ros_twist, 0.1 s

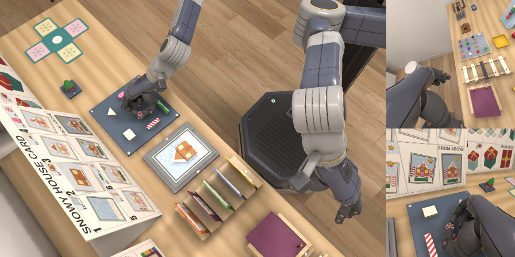R 593 -319 38, 29 24 -93, 65 -76 0, 4, tips 18 33 106, 18 59 108, 6 44 68, -10 41 61, -21 40 55. L 554 195 276, 19 -12 -98, 20 -97 16, 96, tips 15 12 123, 21 -106 124, 4 -106 125, -13 -107 122, -28 -104 102. Camera 812 142 922, -30 -32 -90, -68 73 -3

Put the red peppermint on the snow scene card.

right_twist: {linear: {x: 0.023, y: 0.209, z: 0.015}, angular: {x: 0.00, y: 0.00, z: 0.00}}
right_gripper: {position: 0.001}
right_thumb: {thumb_x: 0.000, thumb_y: 0.000, thumb_z: 0.000}
right_index: {index_x: 0.000, index_y: 0.000, index_z: 0.000}
right_middle: {middle_x: 0.000, middle_y: 0.000, middle_z: 0.000}
right_ring: {ring_x: 0.000, ring_y: 0.000, ring_z: 0.000}
right_little: {little_x: 0.000, little_y: 0.000, little_z: 0.000}
left_twist: {linear: {x: 0.000, y: 0.000, z: 0.000}, angular: {x: 0.00, y: 0.00, z: 0.00}}
left_gripper: {position: 0.096}
left_thumb: {thumb_x: 0.000, thumb_y: 0.000, thumb_z: 0.000}
left_index: {index_x: 0.000, index_y: 0.000, index_z: 0.000}
left_middle: {middle_x: 0.000, middle_y: 0.000, middle_z: 0.000}
left_ring: {ring_x: 0.000, ring_y: 0.000, ring_z: 0.000}
left_little: {little_x: 0.000, little_y: 0.000, little_z: 0.000}
